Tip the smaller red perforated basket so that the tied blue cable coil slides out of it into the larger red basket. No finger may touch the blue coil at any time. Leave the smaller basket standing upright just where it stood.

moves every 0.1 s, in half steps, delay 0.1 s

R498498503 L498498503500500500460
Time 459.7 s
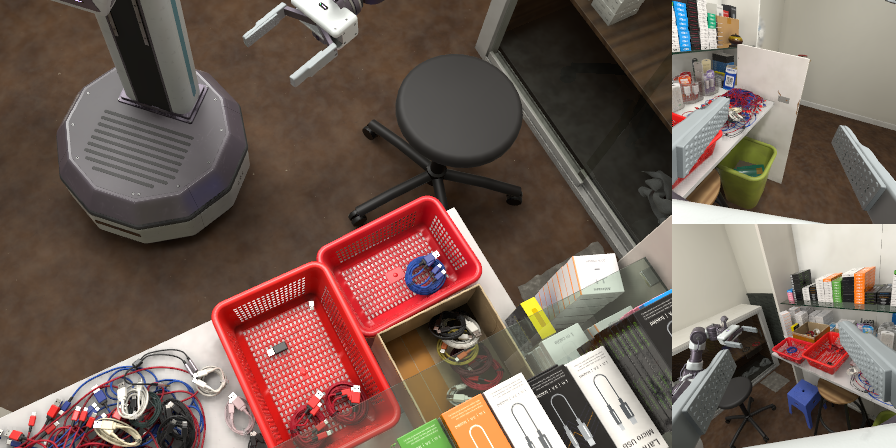C567 R356702413596507472472497404104e269750458 L484755427428507431432510572104e510795515

L501506498501498496460
L507516490505498489460
L511530481508496481460
L516538474510494475460
L519546469514492470467e513442509
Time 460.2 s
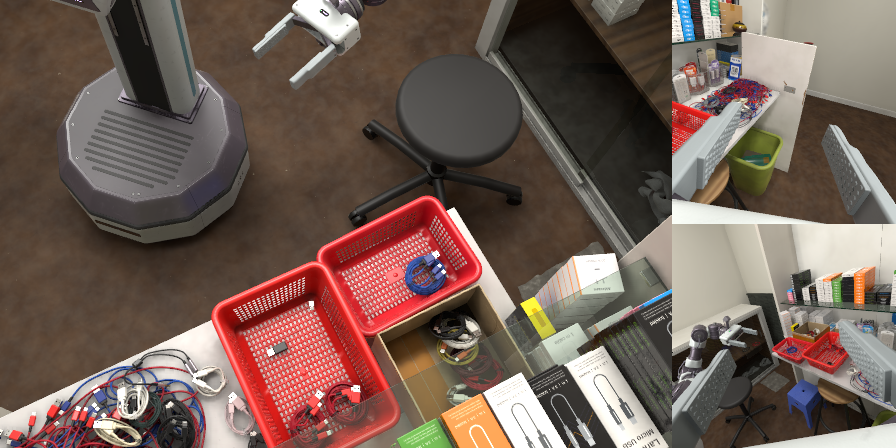C567 R356702413596507472472497404104e269750458 L486761424431518430431514571071e512788516

L521550466516492467500e514426512
L524554463515490464500e513428506
L525556464515490464500e513440492
L525556464515490464500
L528556464515490464500
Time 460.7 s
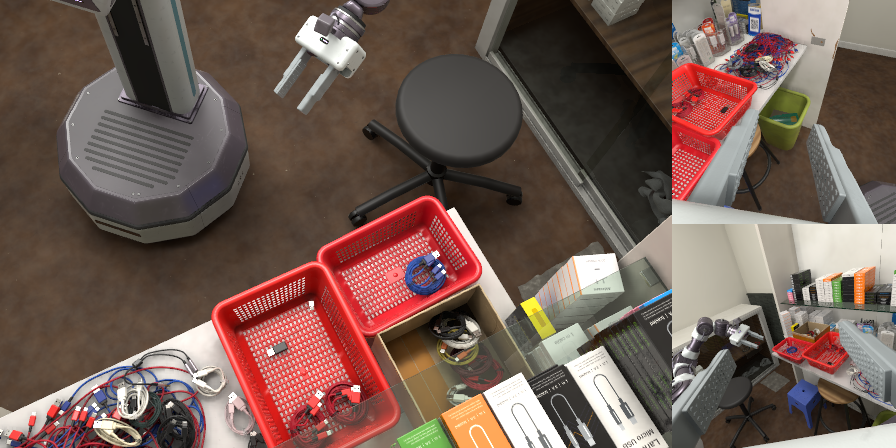C567 R356702413596507472472497404104e269750458 L491773415444544429431524569047e514775517

L529554466515490464500
L530554468515490464500e511446478
L529552466515490464500e509440477
L530552468515490464500e507446466
L530552468515490464500e509462453
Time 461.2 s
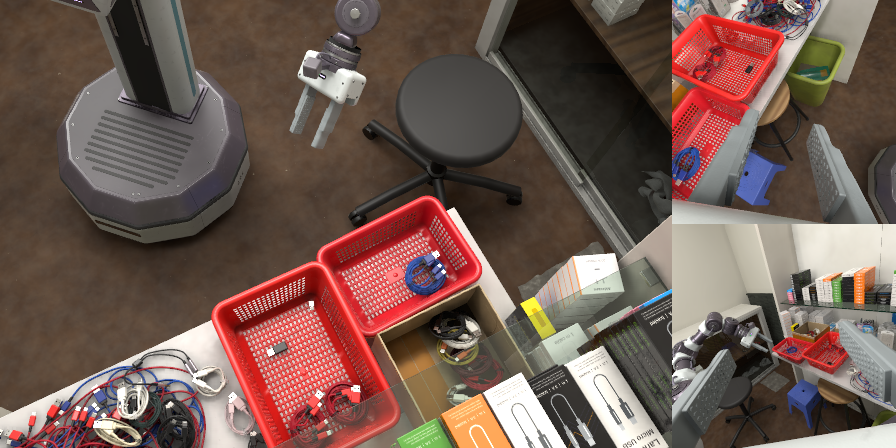C567 R356702413596507472472497404104e269750458 L499787406467567434435535568047e517762511

L532552469515490464500
L531550470515490464500e507464446
L532550472517490463500e503452443
L532550472517490463500
L534548473514490463500
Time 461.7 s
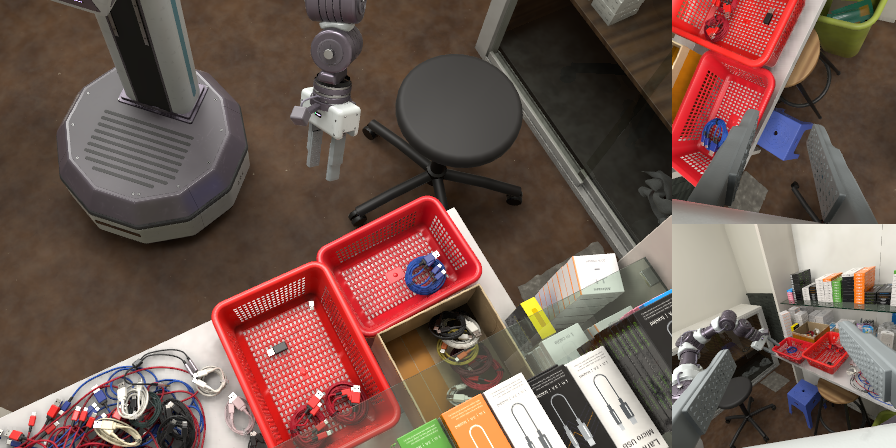C567 R356702413596507472472497404104e269750458 L507801397495582443442544568047e519752499

L534548473514490463500e499476426
L536548474515490464500e495474418
L536546474515490464500e491476413
L535546475515492464500e489490411
L533542481514492466500e488504413
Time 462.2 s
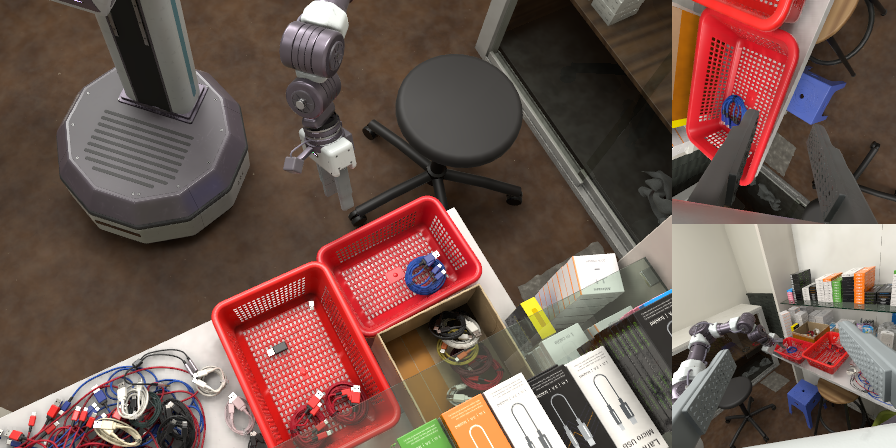C567 R356702413596507472472497404104e269750458 L516813390525586455452552571047e518745480

L529536484512492472500e490520424
L525528489509492477500e491526437
L519522494507494480500e491528450
L511512498
L504504501502500494500
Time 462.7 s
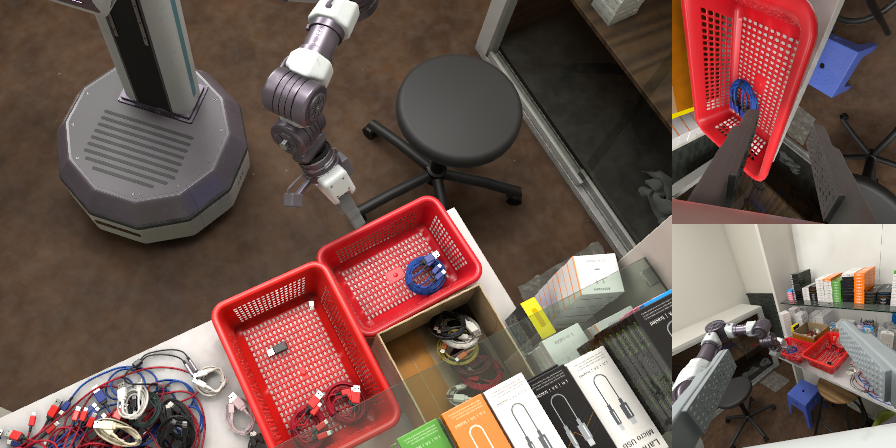C567 R356702413596507472472497404104e269750458 L523822386546582465459554573047e515748463

hold
hold
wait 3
L499496504
hold
hold
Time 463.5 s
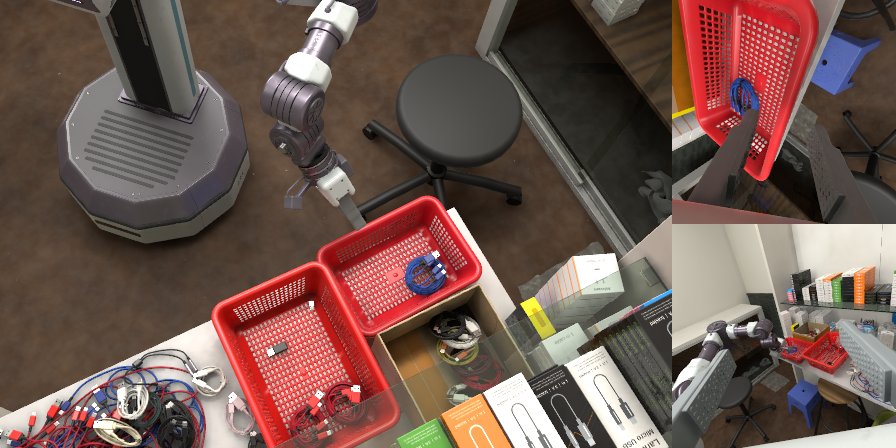C567 R356702413596507472472497404104e269750459 L523822386547581465460555574047e515749462

hold
L511516495
L523536489e497500490
L533554481
L538558478500500500484
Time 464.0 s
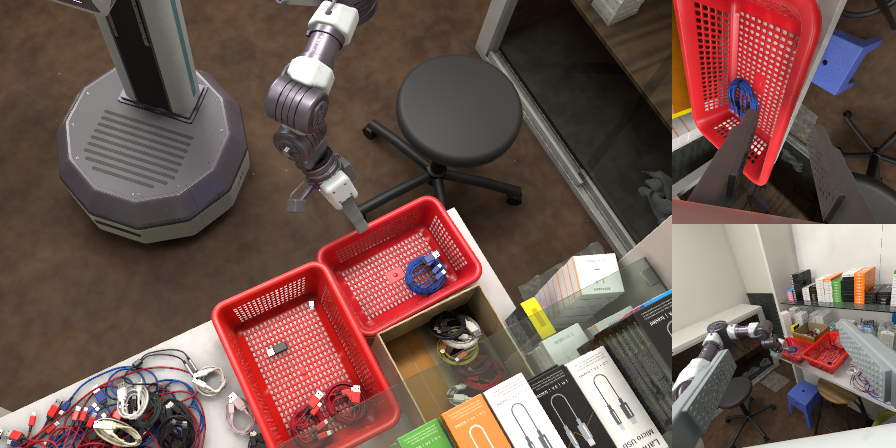C567 R356702413596507472472497404104e269750459 L525826385547581465460554574047e515749461

L535554478
L524542483
L513524492
hold
hold
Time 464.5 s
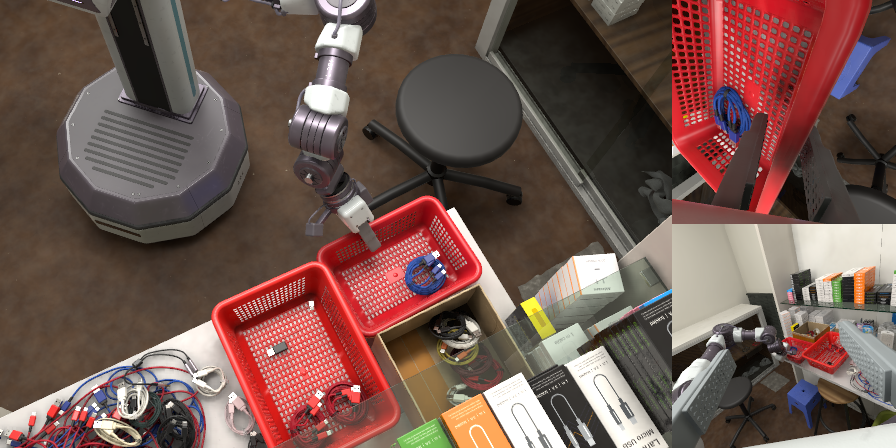C567 R356702413596507472472497404104e269750459 L533838380547582466460554574031e515754458

L499496502500500500469
hold
hold
hold
hold
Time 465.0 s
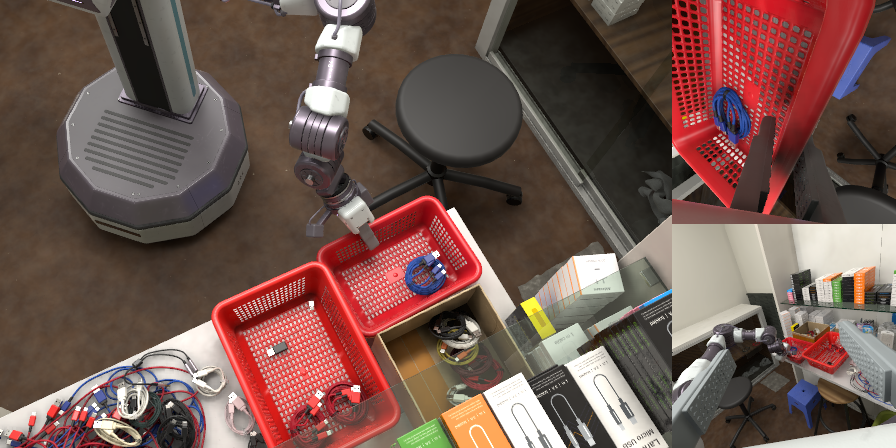C567 R356702413596507472472497404104e269750459 L533838380546582466460554574014e515755458

hold
hold
hold
L509486511498502499500
L518472523496502499500
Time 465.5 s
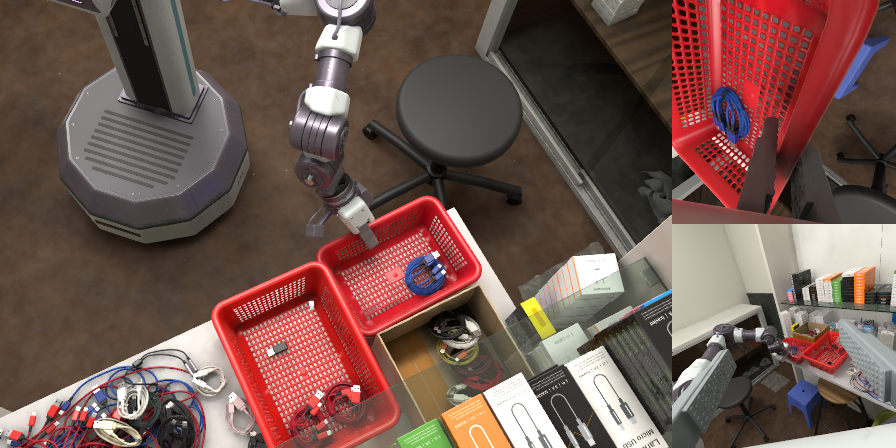C567 R356702413596507472472497404104e269750459 L533838380546582466460554574013e515754459

L518448527496500502500
L508426523495500507500
L495410511491500513500
R498500503 L486408502488500516500
L481420496490500517500
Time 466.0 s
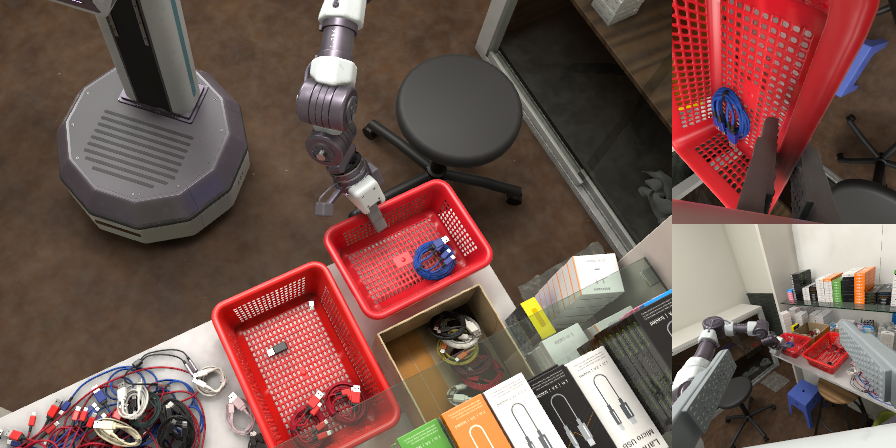C567 R356702413596507472472497404104e269750459 L535825384542583462457555572013e515741466

L482440494491500516500
L490466497
hold
hold
L499498502
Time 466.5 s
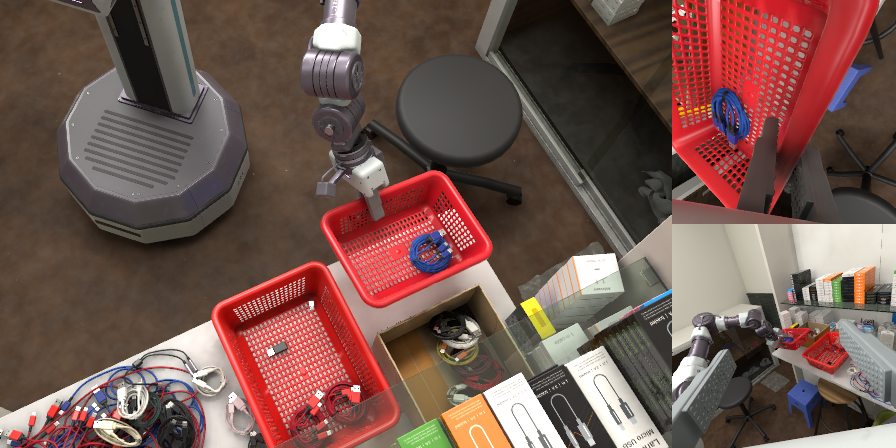C567 R356702413596507472472497404104e269750459 L532812383533584458452554569013e514735472

hold
L491488496496500502500
L479470488494500508500
L461452472491500513500
L444444455490502517500e500514473
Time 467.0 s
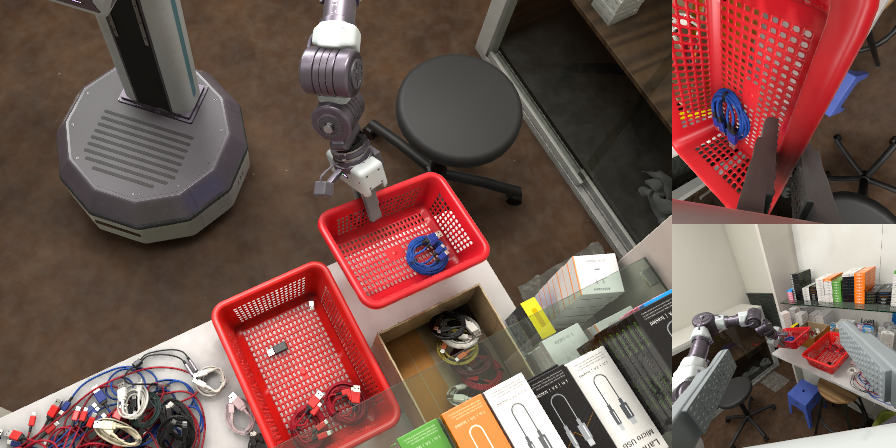C567 R356702413596507472472497404104e269750459 L528808380529585455449553567013e514735471

L428444439490502517500e497520456
L419448431490500517500
L414454427489500519500
L413454426486502520500
L409456424484502523500
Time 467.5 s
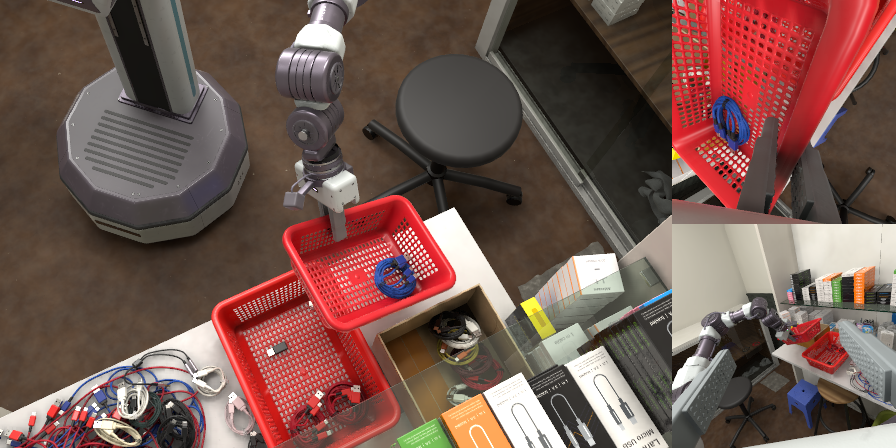C567 R356702413596507472472498404104e269750459 L509796363514584448440549563013e511737459

L408460422483502524500
L406464421482502529500
L403466419481502531500
L408470422479502534500
L413472429477504535500
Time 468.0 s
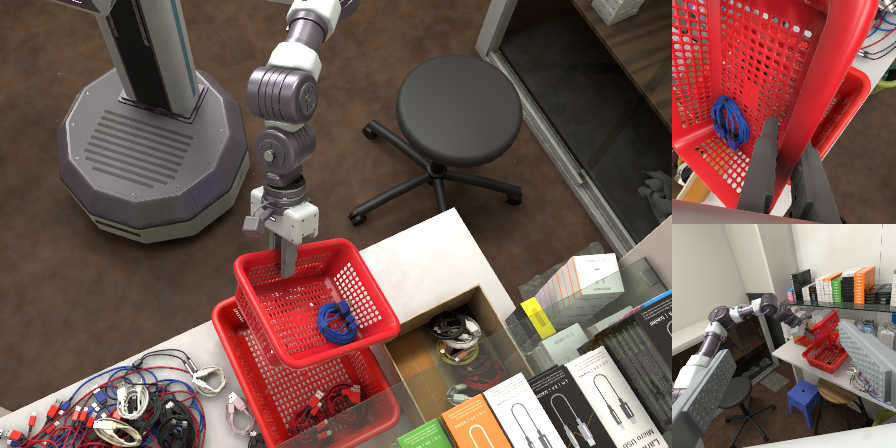C567 R356702413596507472472497404104e269750459 L488790345496579439431542558013e505732450

L430476443479504537500
L452480461479502537500
L471492475479500537500
L483506486477502535500
L488516489479502537500
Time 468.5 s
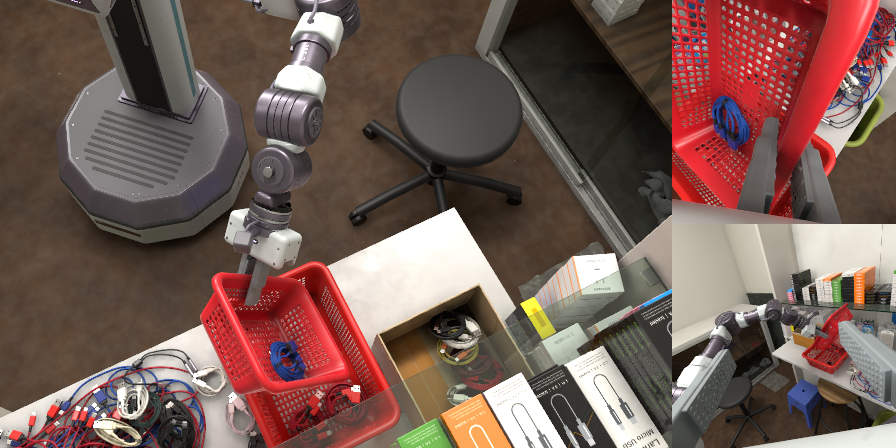C567 R356702413596507472472497404104e269750459 L475787333472563427420528554013e507740447

L490522493479502537500
L495524497480500535500
L502520504480500535500
L516512512482500536500
L532508520482500536500e509596536
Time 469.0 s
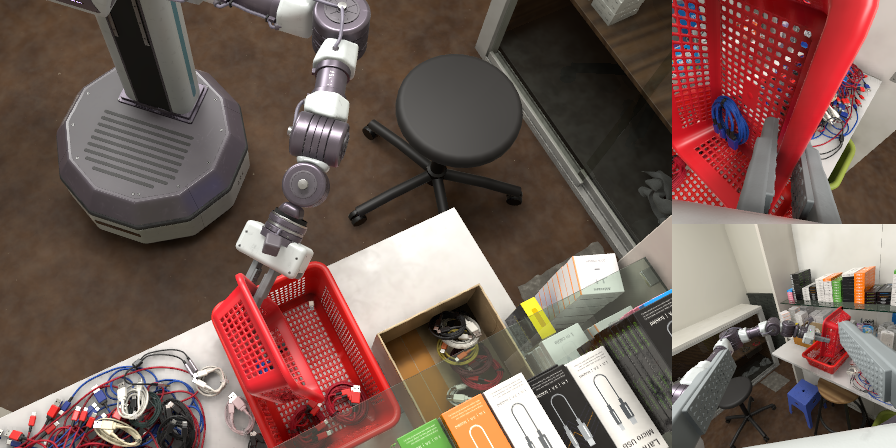C567 R356702413596507472472497404104e269750459 L474793331456538419415510552013e513763452

L541500524482500536500e503590537
L539494525480500535500e499580533
L534486521480500535500
L528482520481500533500
L524480517485500528500
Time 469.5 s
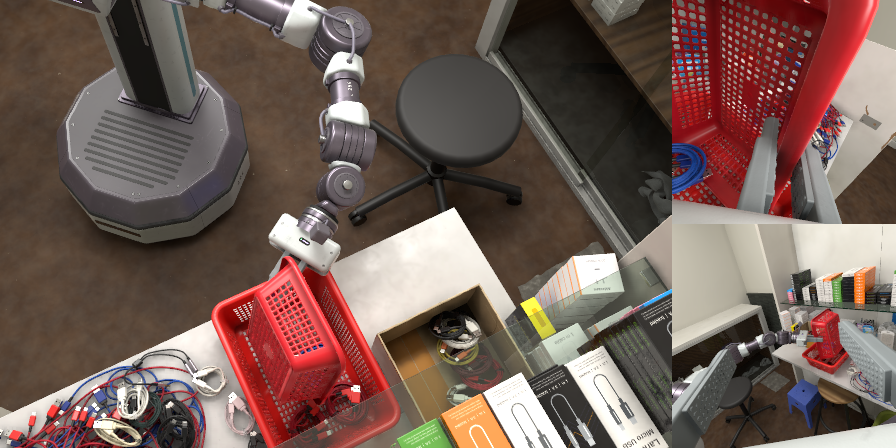C567 R356702413596507472472497404104e269750459 L484793336448510415415491551013e514785461

L520480514488500524500
L513484509492500514500
L505490506495500507500
hold
hold
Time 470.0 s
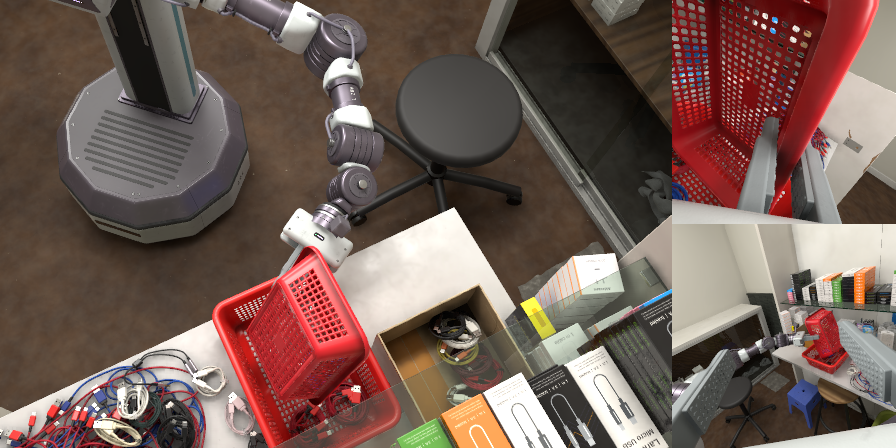C567 R356702413596507472472497404104e269750459 L488790338447496415417483552013e512793464

L498498503500500500500
L493496500502500497500
L480492493505500489500
L465488487508500481500
L454486482514500473500
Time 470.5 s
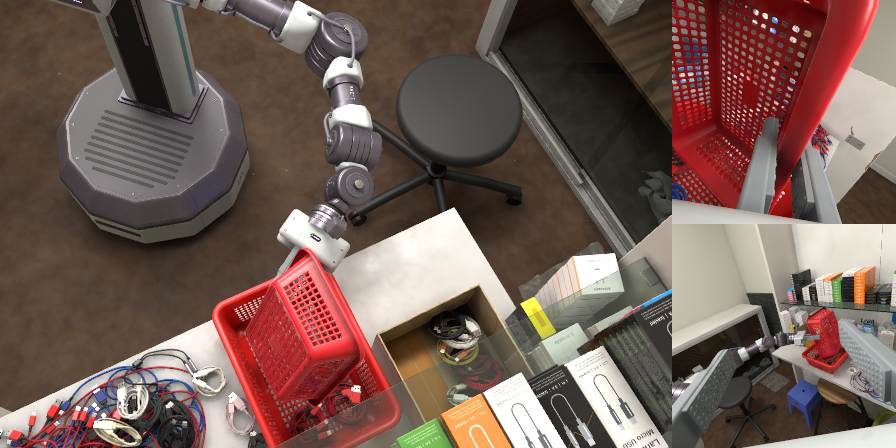C567 R356702413596507472472497404104e269750459 L485789337447501415416485552013e512791463

L451486480518500468500
L452484481517500466500
L463488486518500464500
L476490495518500464500
L489490502518500464500
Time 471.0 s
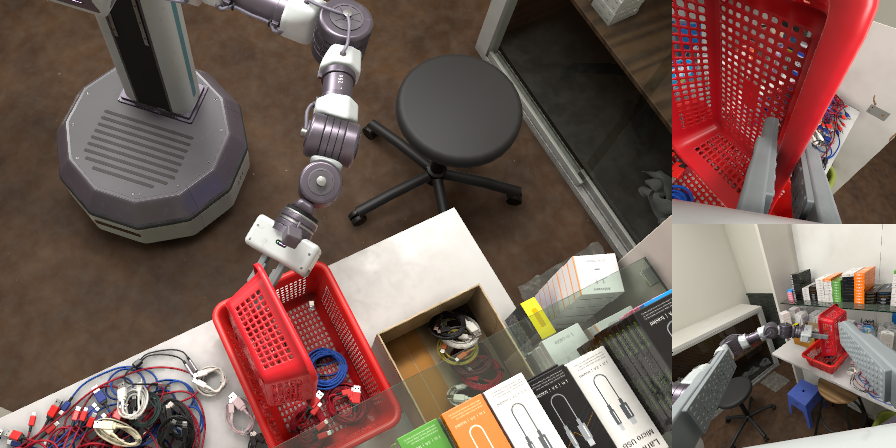C567 R356702413596507472472497404104e269750459 L475787331452528417414502551013e514773456

L497490508517500463500
L501490508517500463500
L503492510518500464500
L505494511518500464500
L506496512518500464500
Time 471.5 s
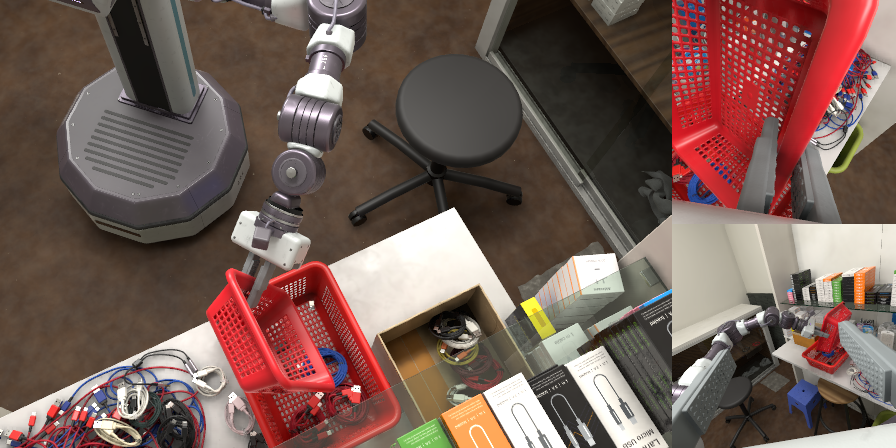C567 R356702413596507472472497404104e269750459 L475786332466556424418522553013e510748449

L510500517517498463500
L515502523517498463500
L531506536518498464500
L555510554518500464500
L576516569518498464500
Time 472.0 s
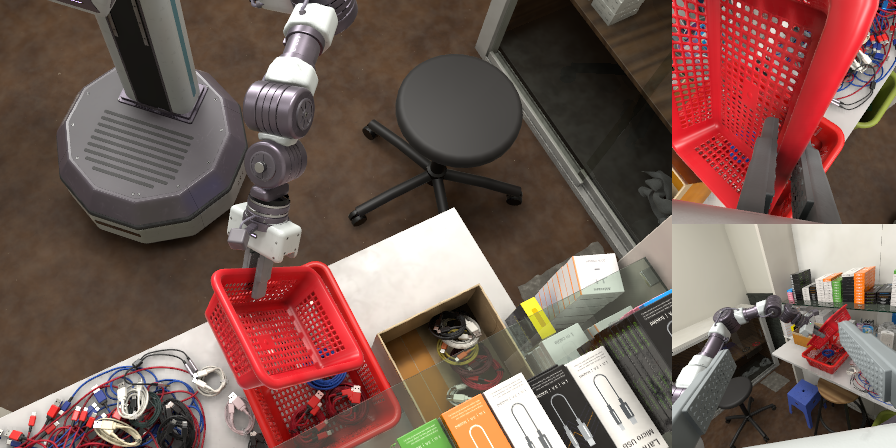C567 R356702413596507472472498404104e269750459 L482788339488575434427538557013e504733447

L588520580517498466500
L593522583518498468500
L592526585516498470500
L592530585515498472500e526528536
L588534584514500473500e526528540
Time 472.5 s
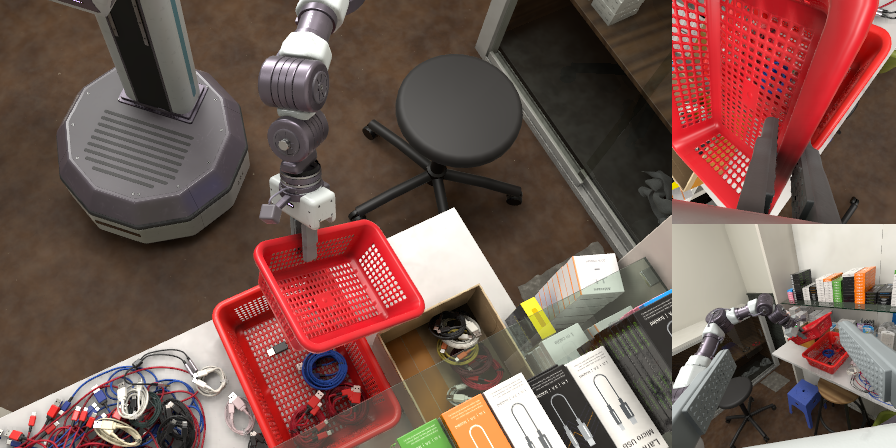C567 R356702413596507472472497404104e269750459 L505794359511583445438548562013e510736457

L584538582513500478500e520510548
L583542581511498481500e516498553
L584548579509498480500
L578558573511500478500
L571572562515500476500
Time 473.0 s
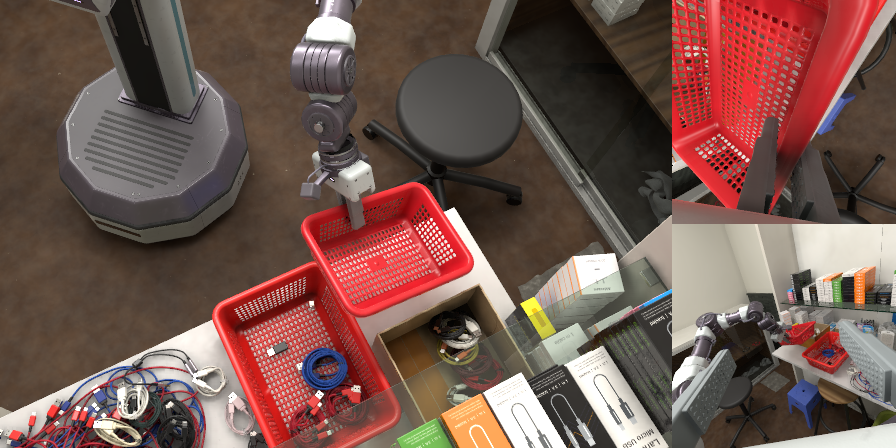C567 R356702413596507472472497404104e269750459 L524804376524585453446552566013e514737468

L558588546515500472500
L539598528515500472500
L524602515513500475500
L512590504508500481500
L501572496505500489500
